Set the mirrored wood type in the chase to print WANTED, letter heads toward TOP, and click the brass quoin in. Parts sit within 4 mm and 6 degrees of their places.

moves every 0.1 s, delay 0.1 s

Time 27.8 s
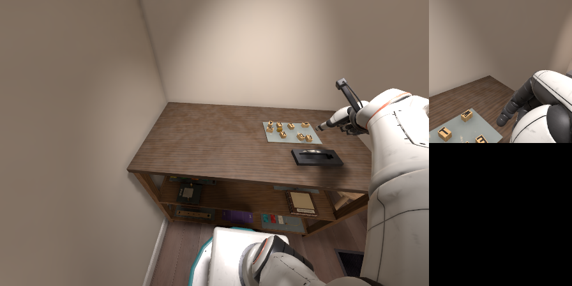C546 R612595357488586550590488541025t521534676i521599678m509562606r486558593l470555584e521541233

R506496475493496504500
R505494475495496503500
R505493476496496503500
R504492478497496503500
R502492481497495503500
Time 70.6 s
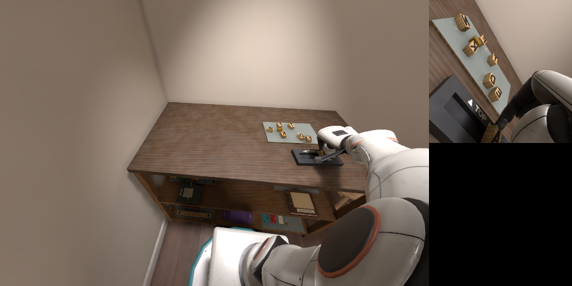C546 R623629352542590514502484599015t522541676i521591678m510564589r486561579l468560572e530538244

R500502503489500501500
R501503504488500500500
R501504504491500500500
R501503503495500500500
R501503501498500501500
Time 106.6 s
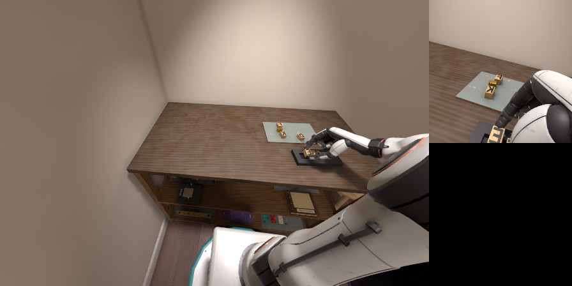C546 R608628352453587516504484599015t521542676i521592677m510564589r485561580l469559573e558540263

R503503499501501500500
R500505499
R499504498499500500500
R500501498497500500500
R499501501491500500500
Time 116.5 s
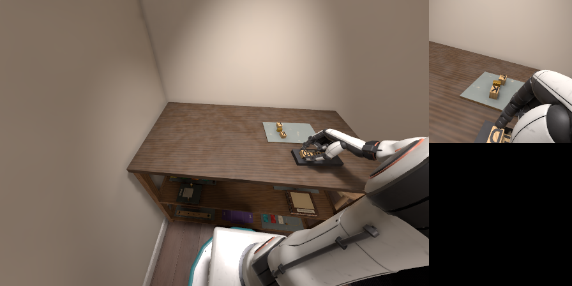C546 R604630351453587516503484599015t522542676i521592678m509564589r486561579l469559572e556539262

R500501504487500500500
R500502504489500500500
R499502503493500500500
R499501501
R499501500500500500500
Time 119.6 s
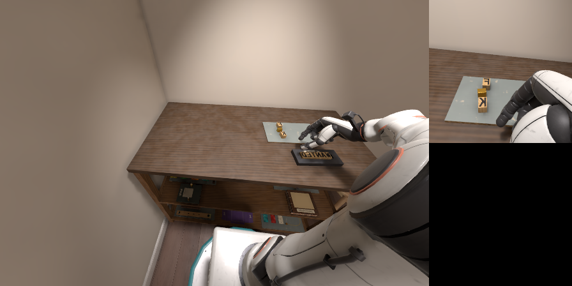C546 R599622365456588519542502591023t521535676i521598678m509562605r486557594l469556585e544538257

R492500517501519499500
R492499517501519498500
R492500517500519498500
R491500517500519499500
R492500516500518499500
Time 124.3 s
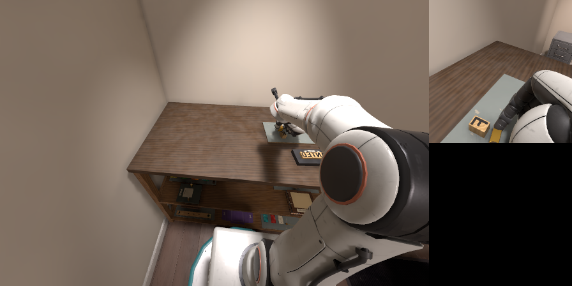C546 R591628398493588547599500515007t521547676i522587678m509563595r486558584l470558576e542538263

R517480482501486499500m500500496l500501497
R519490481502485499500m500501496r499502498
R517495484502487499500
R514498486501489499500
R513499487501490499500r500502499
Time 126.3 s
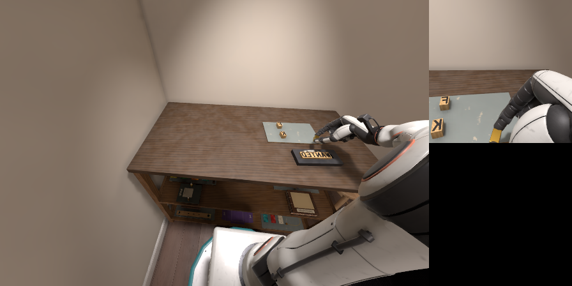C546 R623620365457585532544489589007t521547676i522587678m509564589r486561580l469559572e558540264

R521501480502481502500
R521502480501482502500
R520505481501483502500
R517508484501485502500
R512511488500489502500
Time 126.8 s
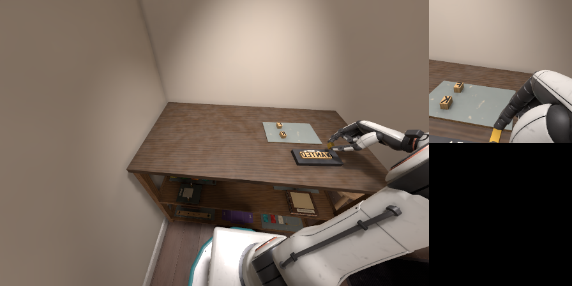C546 R634621354448583520514485598007t521547676i522587678m509564589r486561580l469559572e578548269

R507511492499493501500
R502509497499496500500
Rt502511497
hold
hold
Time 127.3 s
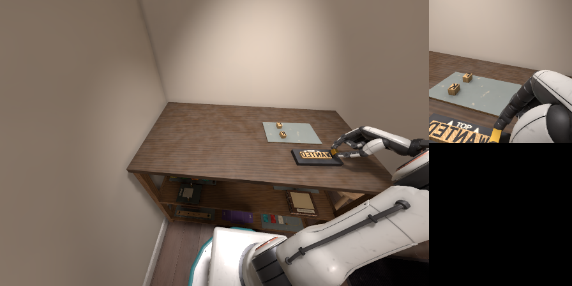C546 R637626351446583515504485599007t522547676i522587678m509564589r486561580l469559572e583552271

R499499499
R499501498500501500500
R500504497500504500500
R499506497500505500500
R497506498
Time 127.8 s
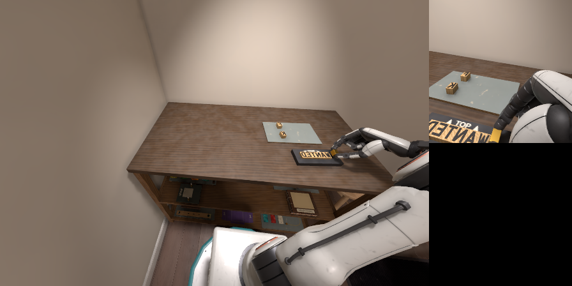C546 R637627351446582517509485599007t522547676i522587678m509564589r486561580l469559572e582551270

R497505499
R497504500
R498502499
R500501498498500498500
R500500498494500496500
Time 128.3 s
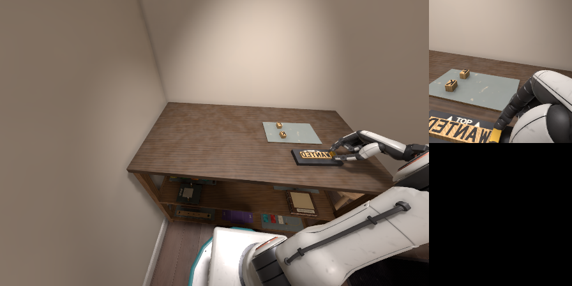C546 R636630350447583516509486599007t522547676i522587678m509564589r486561580l469559572e582550270

R498499501490500495500
R498500503489500495500
R498500503492500496500
R499501501496500497500
R499501500
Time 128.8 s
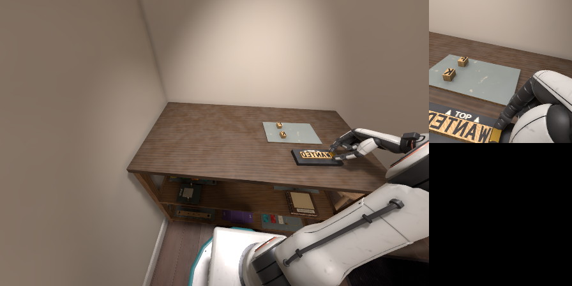C546 R636631351453588504509500600007t522547676i523587678m509564589r486561580l469559572e579549272

R499500499501500499500
hold
hold
Rt502508498i501492498
Rt500503499i500497499
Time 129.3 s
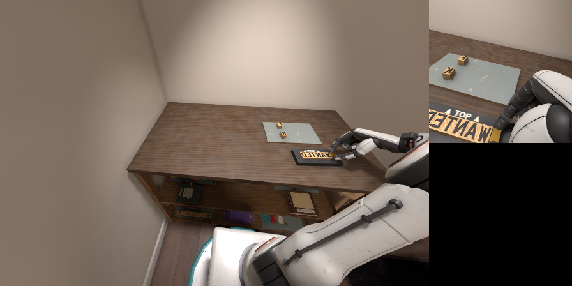C546 R636631351453588505509499600007t522547676i523587678m509564589r486561580l469559572e578549272

Rt500499500i500501500
Rt500498500i500501500
Rt500498500i500501500
Rt500497500i500502500
Rt499493500i499506500m500499502r500499502l500499502
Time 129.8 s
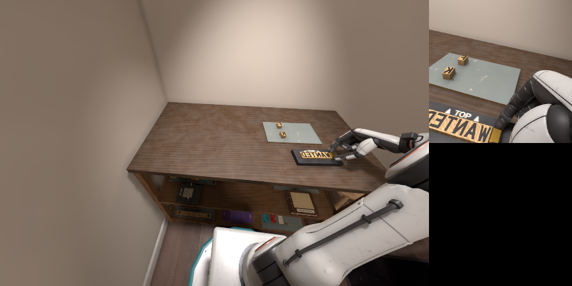C546 R636631351453588505509499600010t522545676i523590678m509564589r486561580l469559572e578549272

Rt499489501i499510500m500501505r500500505
Rt499488501i499510500m500499506r500498505l501498507
Rt499490500i499508499m500499510r500495506l501498505
R499500500i499502500r500497506l500499503
Ri500498500m500500503r500498505l501498504
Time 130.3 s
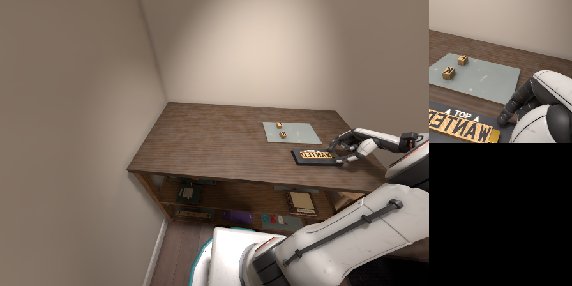C546 R636631351453588505509500600029t522532676i521602678m509562601r486556588l469556579e578549272

Rt499499500i500501500m499500505r500501506l501499506
Rt500507499i501496499m499500503r500501502l501500503
R499499499t500513499i501492499m500500497r500501497l501501498
R499497500500497500500t500514498i501489498m500500495
R500494501500495500500t501510499m500500495r500500496l501501496
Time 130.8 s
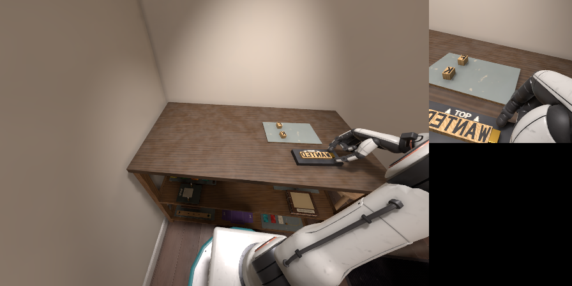C546 R636630351453588504507500600014t522542675i522594677m509562599r486557590l470556581e579549272

R500490500500496500500t500506499i500494499m500500496r500500496l501501497
R500488496t499490502i498506502m500502505r500500503l500499504
R500489491m500502506r500500503l500499506
R499493486
R499498484i500501500m500500503r500500503
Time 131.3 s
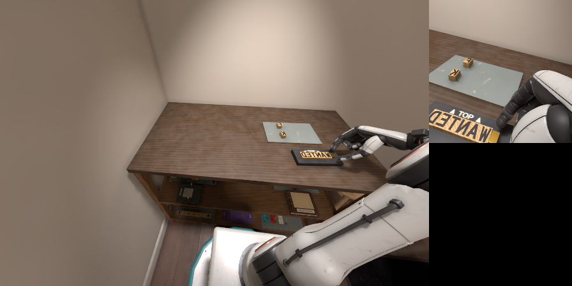C546 R636626347453588502504500600023t521536676i521598678m509563602r486557591l470555584e578549271

R499502485
R499506490m500499502
R499508496
R499508499
R499509500
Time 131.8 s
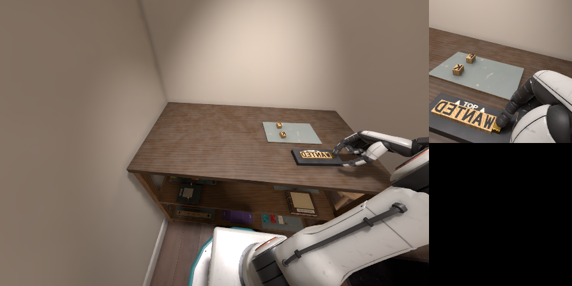C546 R636628343453588503504499600023t521535676i522597677m509562605r486557593l470556585e578548269

R498511499i499501501
R498513499i499503501
hold
hold
Ri498505501
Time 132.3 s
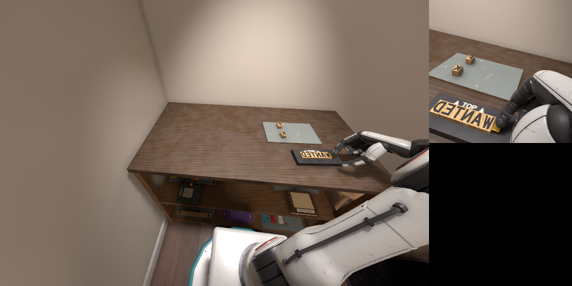C546 R637629344453588505504497600023t521535676i523595677m509562605r486557593l470556585e579549270

Ri497505502
R498511498i497506502
R498506498
R498500499i497507501
R499497501i497506501
R499494504
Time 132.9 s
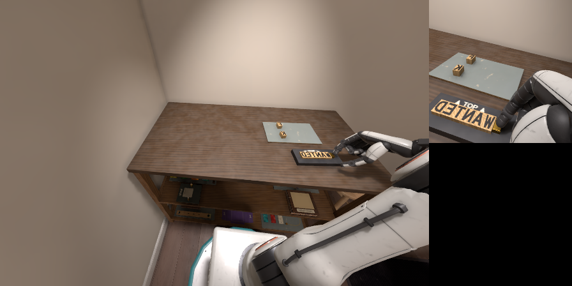C546 R637628344453588503504499600025t521535676i520600679m509562605r486557593l470556585e578548269

R499493510499500500500
R499495515501501500500i501498499
R498500515i501497499
R498502512i501497499
R499505507
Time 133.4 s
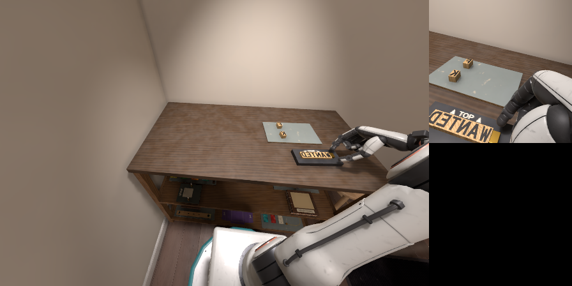C546 R636627350453588503504499600024t521535676i521599678m509562605r486557593l470556585e579549272

R499508503
R499509500
R499507499501500500500
hold
hold
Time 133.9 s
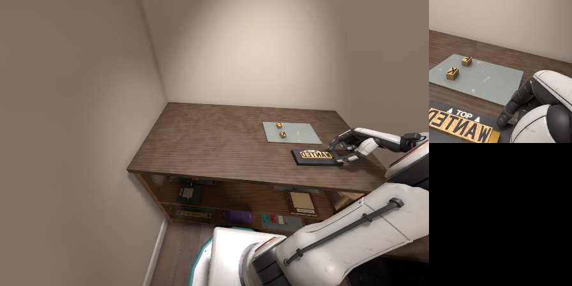C546 R636630351453588504504498600024t521535676i521598678m509562605r486557593l470556585e580550272

R499500500
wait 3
Rt500505500i500495500
Rt500510500i500490500
Rt500511500i501489500
Rt499500500i500499500
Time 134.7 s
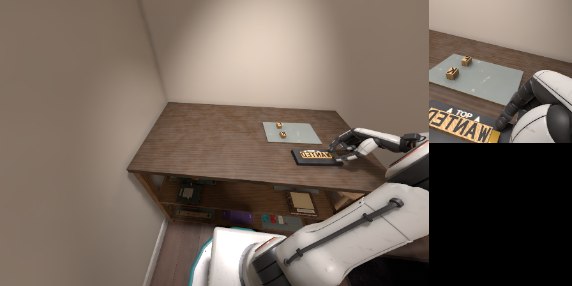C546 R636630351453588504504498600011t522543677i522589678m509562605r486557593l470556585e580550272

Rt500504499i501496499m500500498r499500498l500500498
Rt500504499i501495499m500499495r499500496l500500496
Ri500495499m500500495r500500496l501500496
Rt500502500i500498500m500500495r500500496l501501496
Rt500501500m500500496r500501497
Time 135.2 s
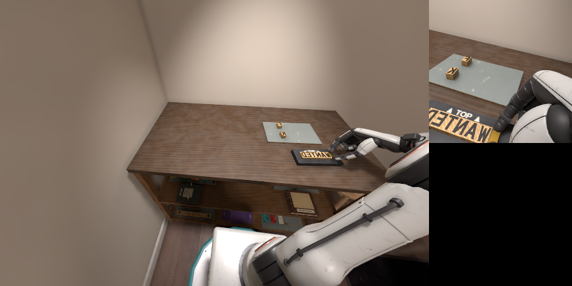C546 R636631351453588504504498600007t522546676i522587678m509562599r486557588l470556580e580550272

R499498499l500501498
R499497499t499502500i500497499r500502498
R500497499i500496499
R500497499
R499497499t500502500
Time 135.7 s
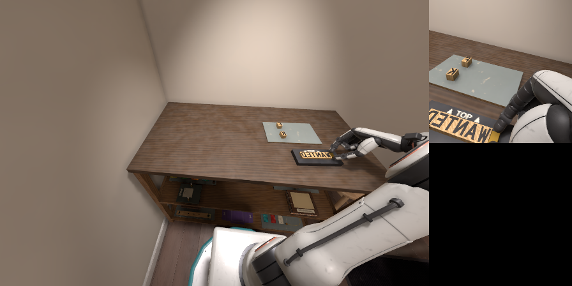C546 R636630351453588504504498600005t521548676i522585677m509562597r486559586l470557578e580550272

R499497500
Ri500498500
Rt500501500
Rt500499500i500501501m499500509r500498508l500498507
Rl500498506
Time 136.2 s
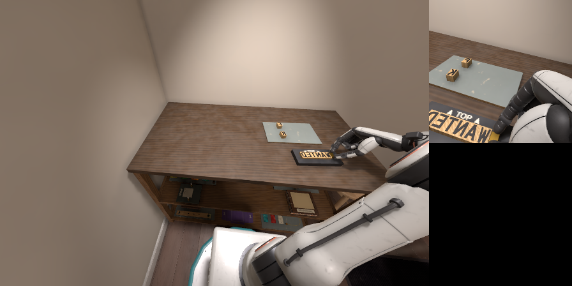C546 R636629351453588504504498600002t521549676i523583678m509561599r486558588l470556580e580550272

Rl501499504
Rl501500501
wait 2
Rt500496501i499504500
R499498500t500490501i499510500
Rt500487500i499513500
R499497499
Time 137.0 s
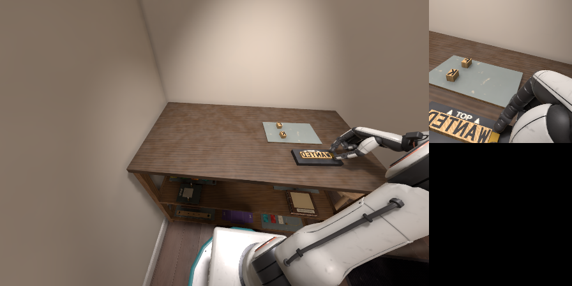C546 R636629351453588504504498600014t521541677i522591678m509562606r486557594l470555584e580550272

R499494499
R500489499
R500480498
R501471495
R503467487499500500500
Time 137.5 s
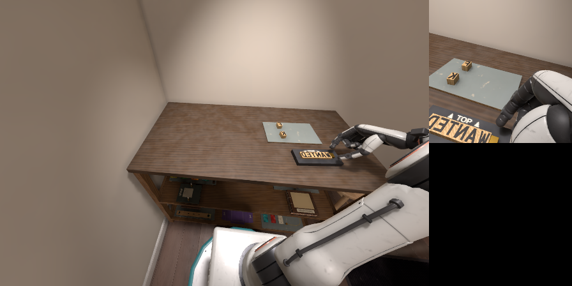C546 R636622350453588504505498600024t521535676i522598678m509562606r486557594l470555584e578549271

R505466479498499500500
R506471476
R507477478
R505485484
R502490490499499501500
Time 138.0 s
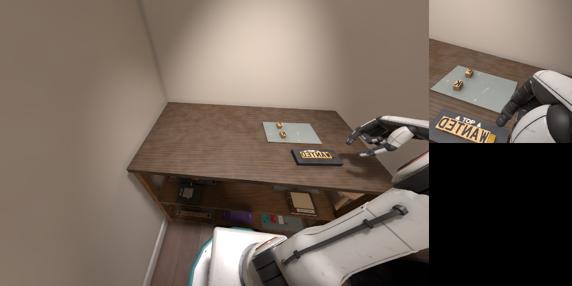C546 R640607340453588503504499600024t521534676i522598678m509562606r486557594l470555584e577547267

R500496495
hold
hold
R499499500
hold
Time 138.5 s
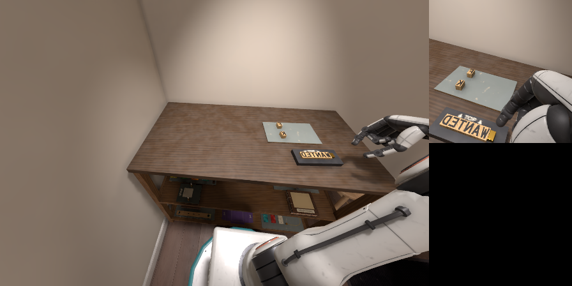C546 R640606338453588502504500600024t521534676i522598678m509562606r486557594l470555584e578548267

hold
hold
hold
hold
hold
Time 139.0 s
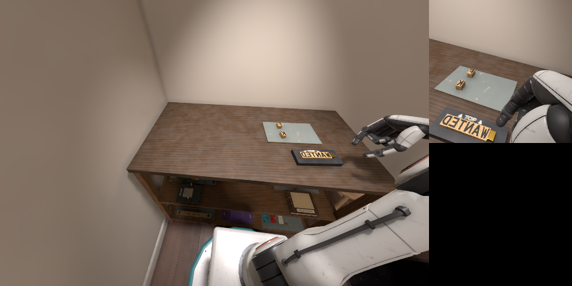C546 R640606338452588502503500600024t521534676i522598678m509562606r486557594l470555584e578548267

hold
hold
hold
hold
hold
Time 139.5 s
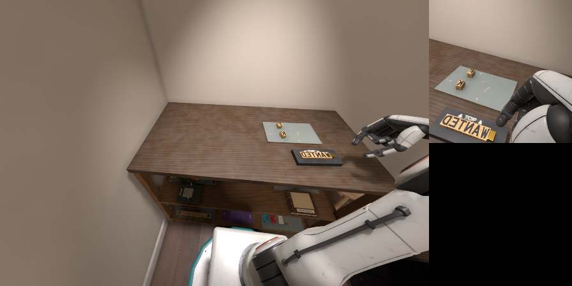C546 R640606338452588502503500600024t521534676i522598678m509562606r486557594l470555584e578548267

done
